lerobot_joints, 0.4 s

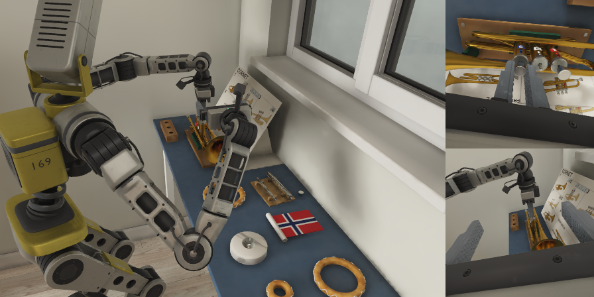R joints 19 47 18 123 -66 67 -29, 397 -206 348, 42 91 -7, 91 -42 2, 110. L joints 92 15 -83 62 -92 97 -163, 553 83 159, 0 0 -100, 49 87 0, 16. Torso joints 329. Base. Camera -200 -924 763, 56 65 -52, 77 -64 2
{"right_j1.pos": 19.2, "right_j2.pos": 47.5, "right_j3.pos": 17.6, "right_j4.pos": 122.9, "right_j5.pos": -65.8, "right_j6.pos": 67.1, "right_j7.pos": -28.7, "right_grip.pos": 100, "left_j1.pos": 91.6, "left_j2.pos": 14.6, "left_j3.pos": -83.2, "left_j4.pos": 61.7, "left_j5.pos": -92.2, "left_j6.pos": 97.0, "left_j7.pos": -162.6, "left_grip.pos": 14, "t1.pos": 328.7, "forward.pos": 0.0, "left.pos": 0.0, "turn_left.pos": 0.0}

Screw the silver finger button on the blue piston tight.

{"right_j1.pos": 19.2, "right_j2.pos": 47.5, "right_j3.pos": 17.6, "right_j4.pos": 122.9, "right_j5.pos": -65.8, "right_j6.pos": 67.1, "right_j7.pos": -28.7, "right_grip.pos": 100, "left_j1.pos": 91.6, "left_j2.pos": 14.6, "left_j3.pos": -83.2, "left_j4.pos": 61.6, "left_j5.pos": -92.2, "left_j6.pos": 97.1, "left_j7.pos": -157.1, "left_grip.pos": 0, "t1.pos": 328.7, "forward.pos": 0.0, "left.pos": 0.0, "turn_left.pos": 0.0}
